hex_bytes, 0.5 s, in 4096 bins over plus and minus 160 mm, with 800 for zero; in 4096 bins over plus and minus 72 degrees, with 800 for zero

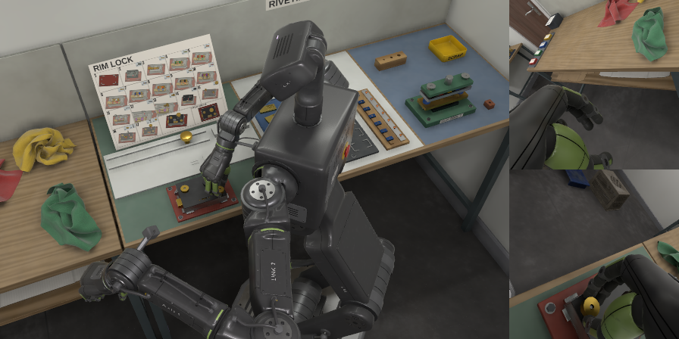R -136 1299 1025, 0 100 1, -59 1 -81, 16, tips 11 32 123, 24 63 125, 5 62 125, -10 40 60, -21 40 54. L -342 1068 555, 0 100 1, 92 0 -39, 36, tips 15 -21 125, 24 -72 126, 6 -72 126, -10 -40 66, -22 -39 60. Base. Camera 2169, -2 76 65, 100 2 0

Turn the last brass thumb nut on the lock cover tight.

8018018007FC7FC9F4FFF8247FB7FF7FB7EA7FD8008008007F58147E87FD8117E68017FC8018008008009EB800800800800800800800800800800800800800800800800800800
